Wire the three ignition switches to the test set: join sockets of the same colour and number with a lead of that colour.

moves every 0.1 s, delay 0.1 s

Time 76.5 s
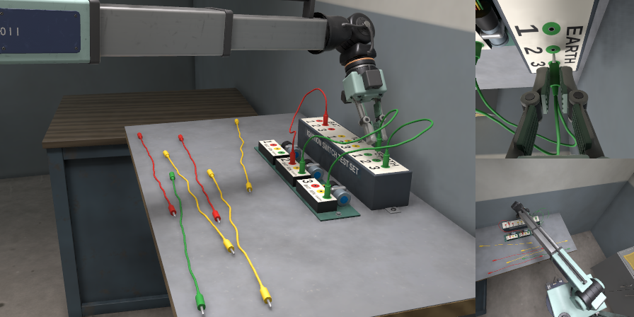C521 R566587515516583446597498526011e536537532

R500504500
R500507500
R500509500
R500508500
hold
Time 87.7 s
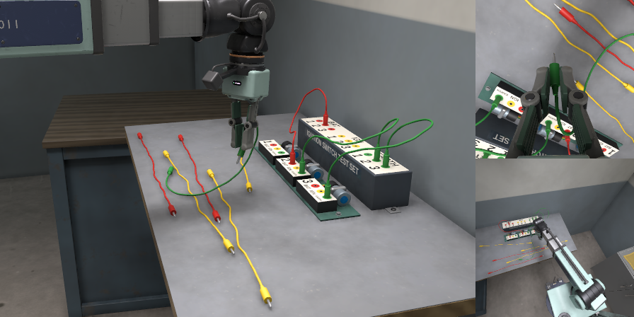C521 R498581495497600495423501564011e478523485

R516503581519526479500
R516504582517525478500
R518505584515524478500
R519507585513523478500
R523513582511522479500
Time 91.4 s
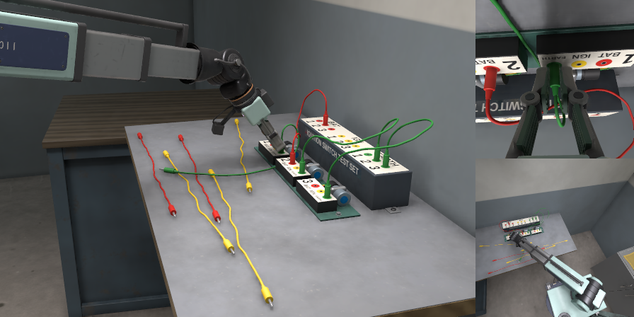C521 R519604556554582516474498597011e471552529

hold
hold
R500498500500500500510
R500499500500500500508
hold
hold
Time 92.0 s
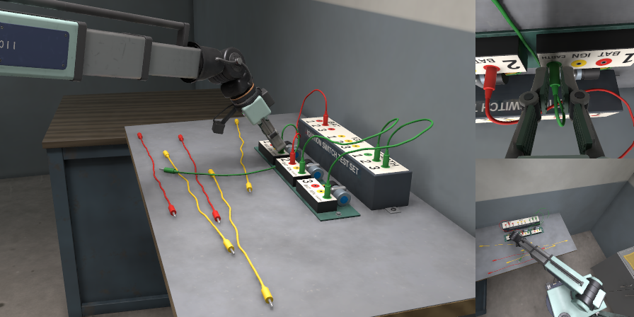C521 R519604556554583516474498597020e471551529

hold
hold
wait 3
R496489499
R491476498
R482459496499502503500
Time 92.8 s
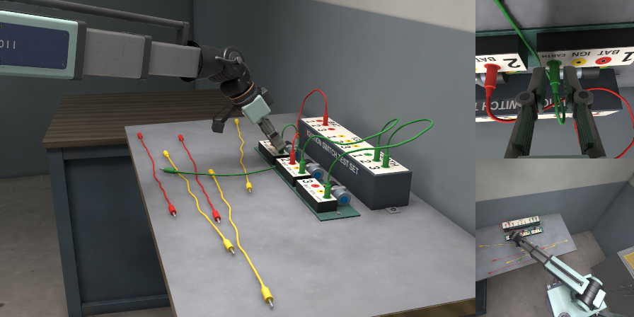C521 R518603556554583516474498597019e471551529

R473447493498504508500
R464445490496508518500
R456449488495512527500
R451460486494515535500
R447472485495516539500
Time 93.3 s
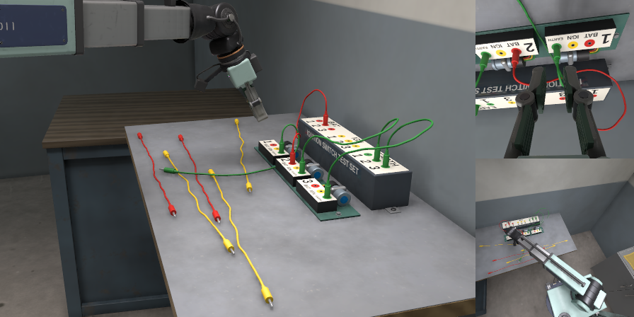C521 R506583552537592508484498599019e467531529

R446484484497517542500
R445492483499517543500
R446499482501518544500
R447506482503518544500
R449515481505518544500
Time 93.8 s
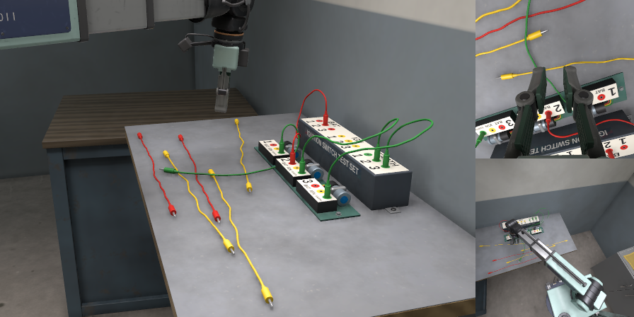C521 R484578545483599503509498600019e475521527

R451524482507517543500
R459537484509517541500
R468548487510516538500
R480553492510514533500
R490552495509512526500
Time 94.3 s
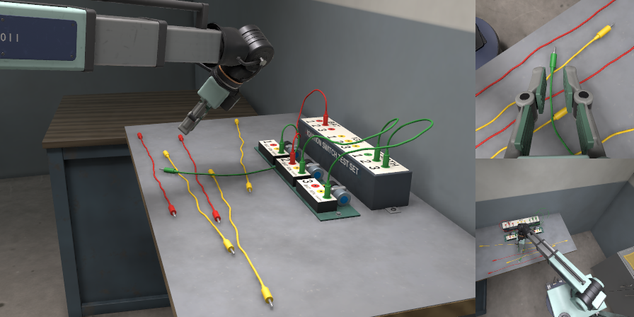C521 R467590539436574522532500595019e483540513

R497543498507508517500
R500533499504505510500
R500520499
hold
hold
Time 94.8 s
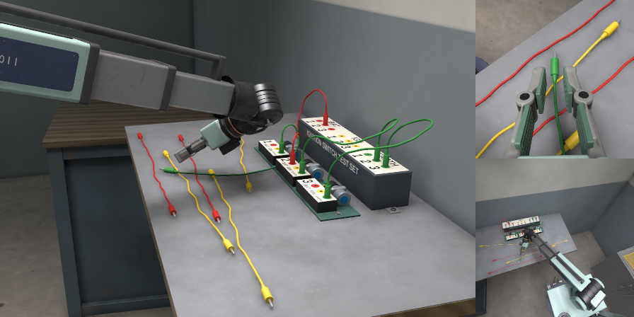C521 R466605538425557533541500591019e489564506

hold
hold
R491509504500501500500
R483517508500502500500
R480524509
R483525507
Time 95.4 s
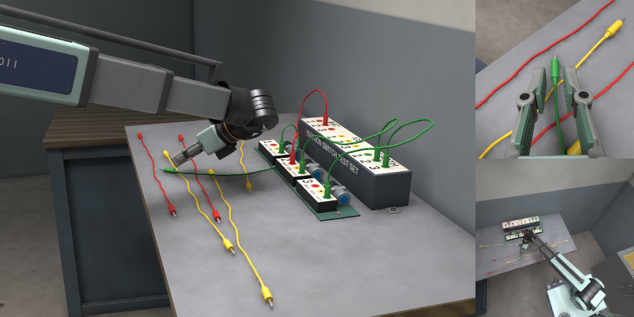C521 R463608539426557534542500591019e487567506

R490518504500501500500
hold
hold
R498504501500500500481
hold
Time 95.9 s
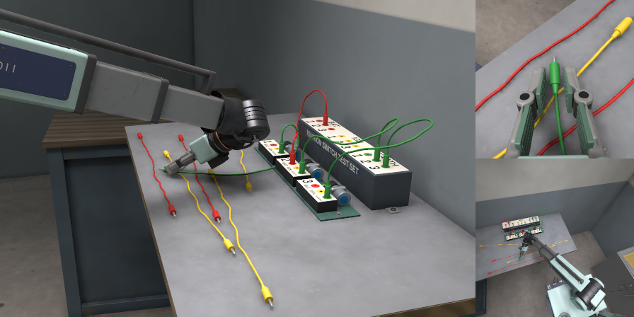C521 R460613541426557536543500590019e483572507

hold
hold
hold
hold
R499492499498500499500
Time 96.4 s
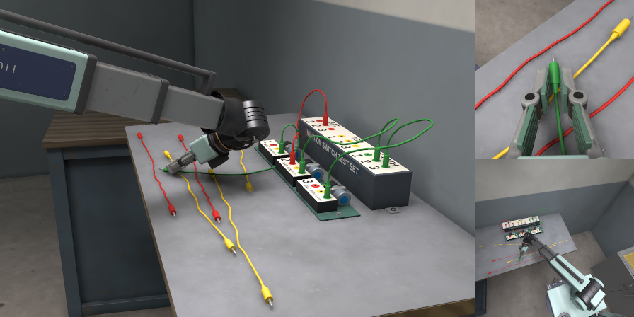C521 R460613541426557537544499590011e483572507

R503477499497501497500
R512457499495503494500
R523439499494506490500
R532429499493509486500
R536424499491511484500
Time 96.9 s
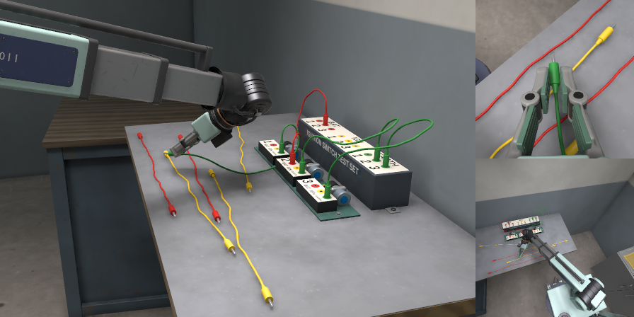C521 R464599541432564536547501588011e483560507

R539423499489513482500
R541424499488514481500
R543425499486515480500
R545428499485515480500
R550433500483515480500
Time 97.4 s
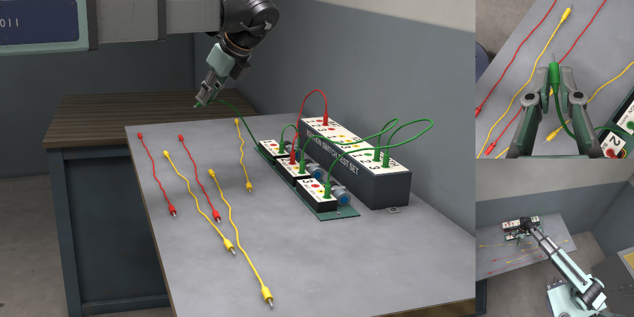C521 R480569540457584534562500578011e484524506

R557440500482516480500
R565449500481516480500
R571459500480516481500
R576471500479516481500
R579480500478516482500
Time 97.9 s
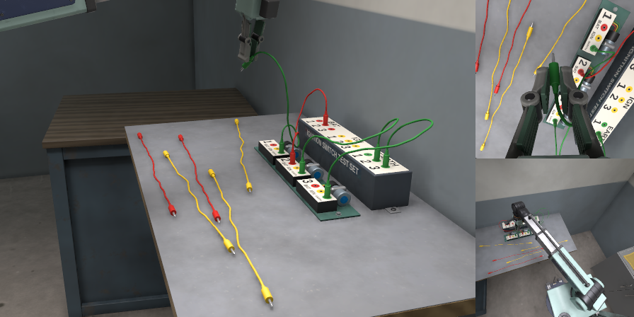C521 R504547540488598516577499563011e490497515

R582489500478516483500
R584494500477515484500
R585499500477515485500
R585505499477514487500
R582516496477514488500
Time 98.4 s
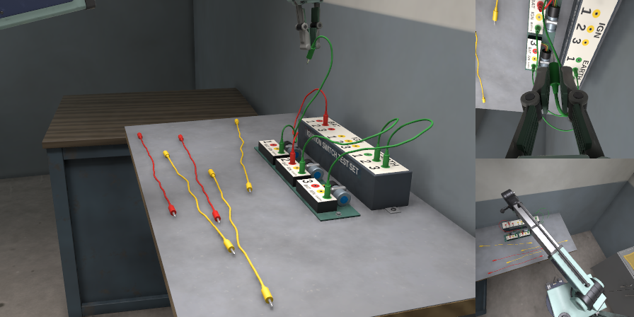C521 R537543540510598486589498546011e509491532

R576530493478513490500
R558550488479512491500
R538567484480511492500
R520577479483509493500
R508579475487507495500
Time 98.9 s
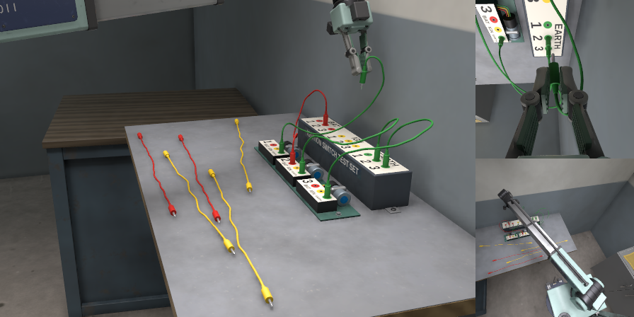C521 R562559537517588456595497530011e531507546

R503569470
R501556468496502499500
R500541473
R500529482
R500518490
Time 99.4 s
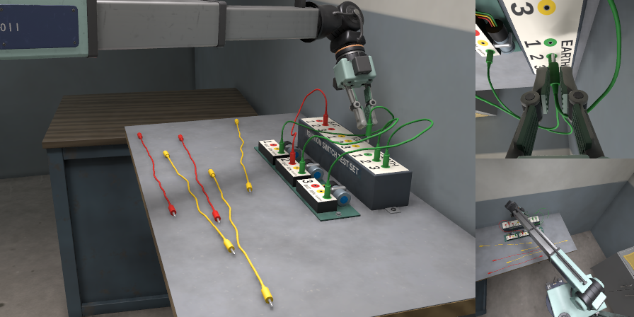C521 R563583526518583447597496526011e533533542

hold
R500503498
hold
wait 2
R500502500
R500503499
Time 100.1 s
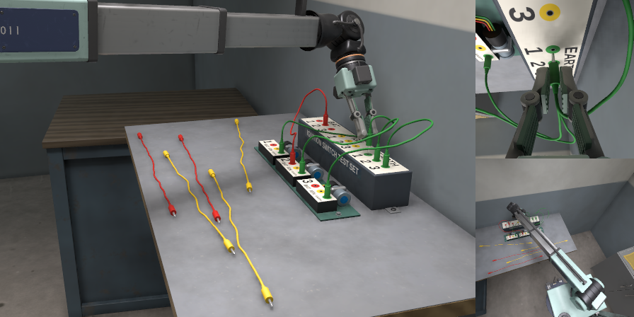C521 R563586524518583447597496526011e533537540

R500505499
R500505499
R500506500
R500507500
hold
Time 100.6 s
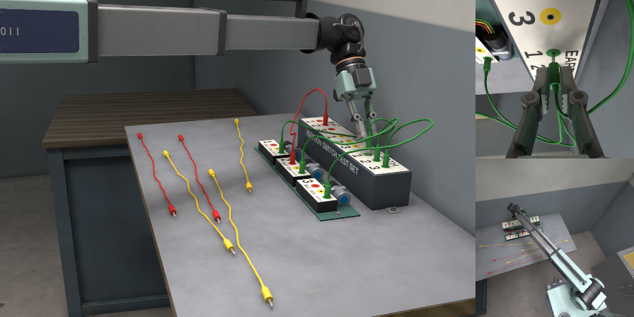C521 R563588523518583447597496526011e533539540

hold
hold
R500509500
R500516500
R500520500
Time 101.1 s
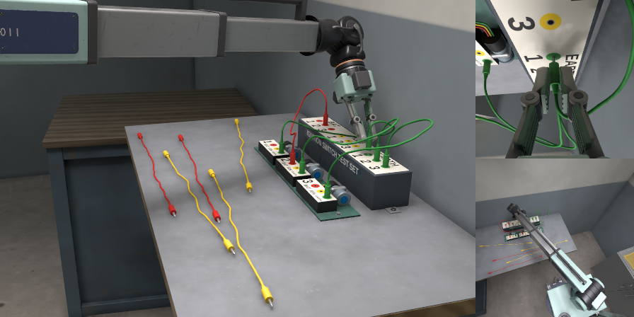C521 R563590524518583446597496526011e533540540

R500520500
R501519500
R501514500
R501508500
R501502500
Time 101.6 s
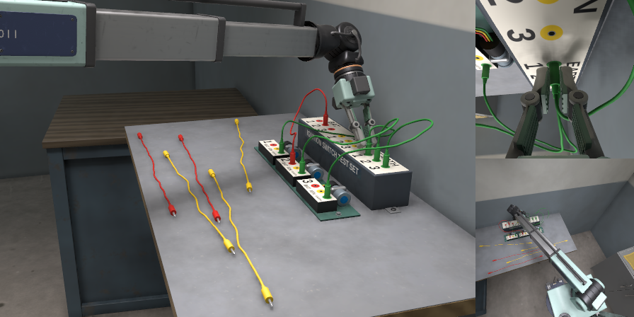C521 R563592524519581445596495526011e533543541

R501500500
R501498500
hold
R500498500
hold
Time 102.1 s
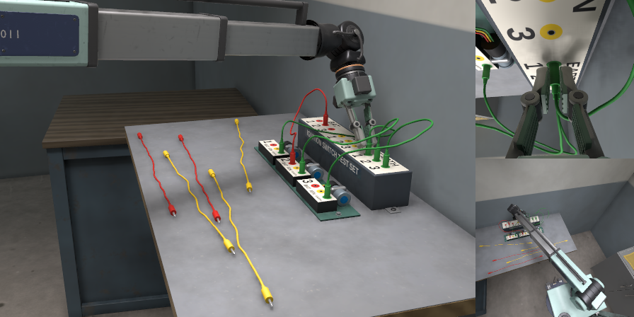C521 R563592523517583446597496526011e533542540

hold
R500499500500500500510
R500499500500500500508
hold
R500498500
R500491500
R500480500
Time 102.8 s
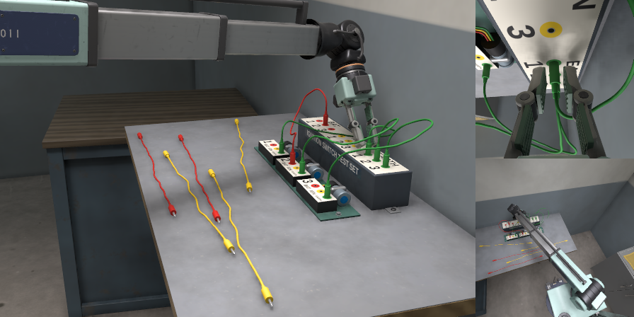C521 R563591523517583447597496526019e533541540

R500465500
R500454500
R500451500
R500453500
R499463500
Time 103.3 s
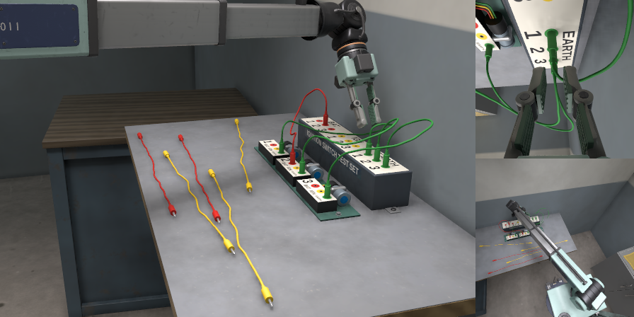C521 R563578524517583447597496526019e533530539

R500473500
R500484500
hold
hold
hold
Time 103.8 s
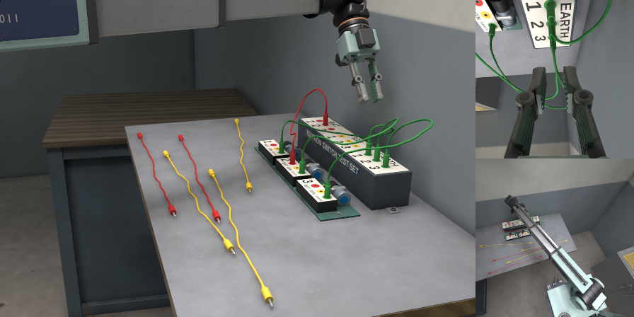C521 R563567524517583447597496526019e533520539

R500500500
hold
R499494500
R496483499
R490471491503495501500
R481462479507485503500
R472463464512475505500
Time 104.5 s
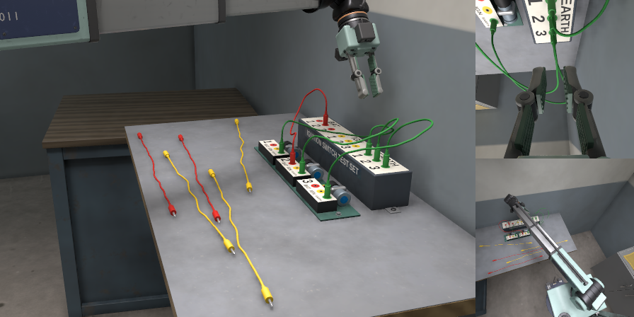C521 R562563523518583447596496527019e532516539

R466473452515467508500
R464485446516463510500
R466494444516460512500
R467499446515459514500
R469502448514458516500
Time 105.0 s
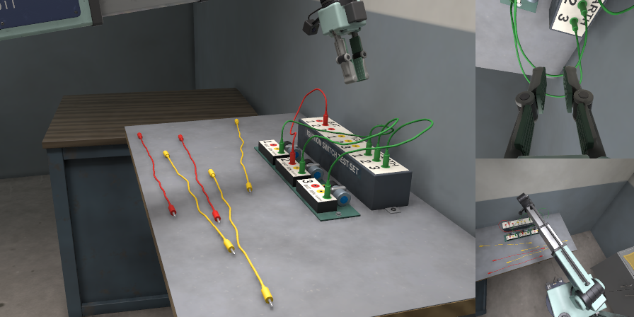C521 R550553505524593473577498563019e515503508

R470503449512458517500
R472505450509458519500
R472507452507457520500
R474510454505457521500
R474512456502457522500
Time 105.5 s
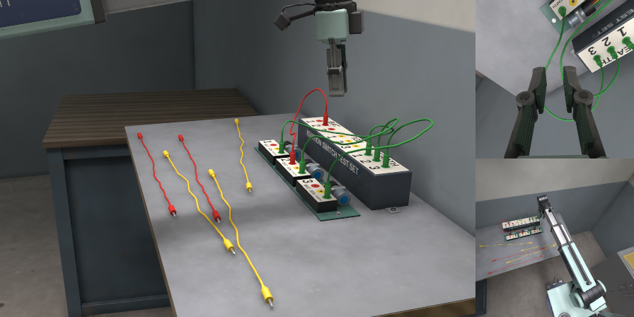C521 R538554485508600499530498595019e510501477

R475515457500457522500
R476518459497457522500
R476521460495457521500
R476524461492457520500
R476527463489457519500
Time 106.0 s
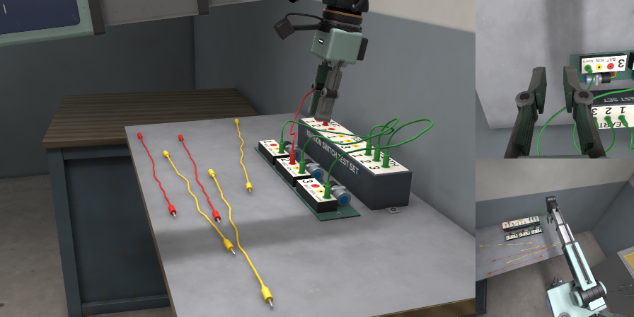C521 R528561467479598495472499596019e516507464

R477529464487457518500
R477531465485457517500
R476533464484457515500
R475534463482457513500
R474535463481458510500
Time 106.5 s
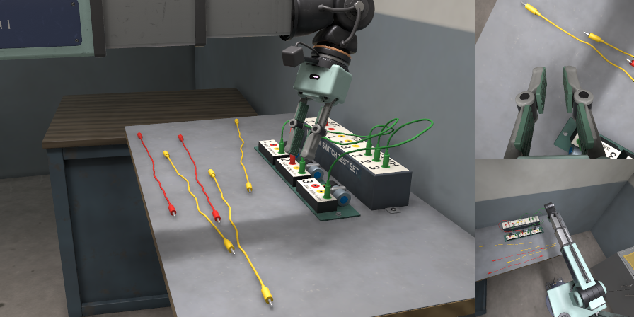C521 R519573453469587462423500564019e513523467

R473537462480458508500
R473540461480459506500
R473543462480460504500
R476545467482464501500
R480545475485469500500
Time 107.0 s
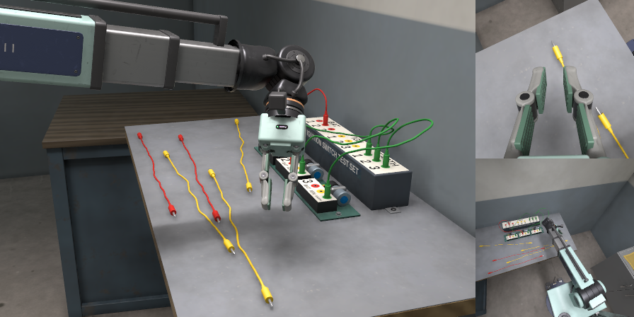C521 R508588437492569429401500512019e490544469

R487541483489477499500
R493534491493485499500
R497524497
hold
R500506500
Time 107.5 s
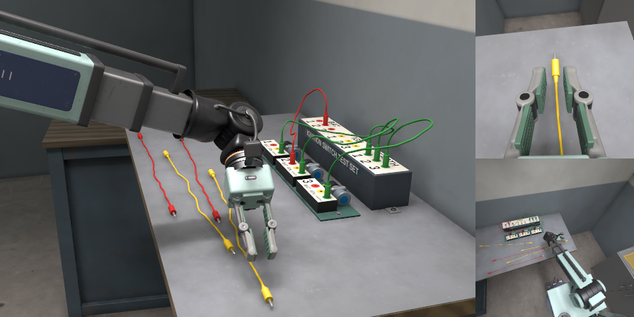C521 R503604430516557420402500481019e472562467

hold
hold
hold
R501509491
R503517482
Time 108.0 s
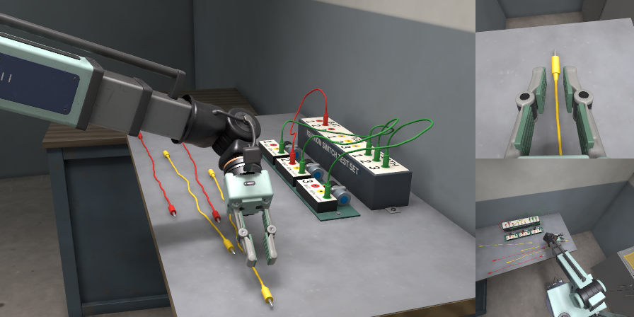C521 R503605430516557420402500480019e472563467

R504524478
R504524481500499500500
R502518488
hold
hold
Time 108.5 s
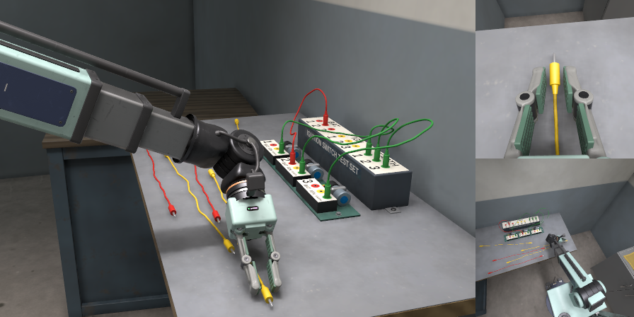C521 R504613423517557420402500480019e473570462

R500502499500500500481
hold
hold
hold
R501502500501500500500
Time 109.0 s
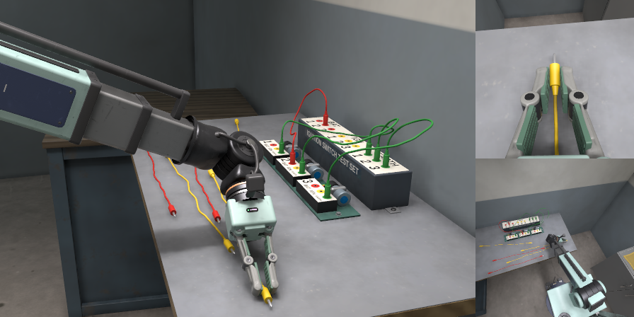C521 R504613423517557419402500480011e473571461

hold
hold
hold
R501491501502501500500
R502478504504503500500
R505461513510510501500
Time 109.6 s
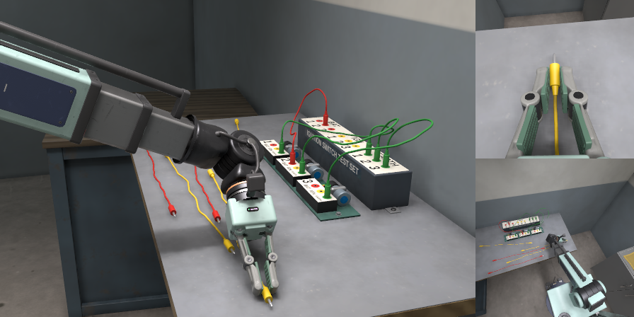C521 R504613423516558420402500480011e473570461

R508449522517517502500
R511445531523523502500
R513445537527526500500
R514452542530528498500
R515460546531530495500
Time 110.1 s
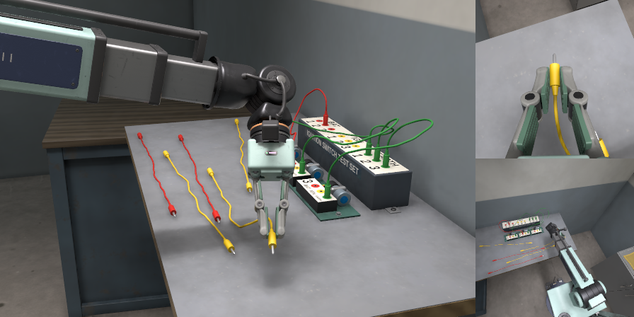C521 R508593433497577437400501506011e484547462

R516470549531531493500
R516477552531531491500
R516485553531532488500
R516491554530532485500
R515496554528532482500
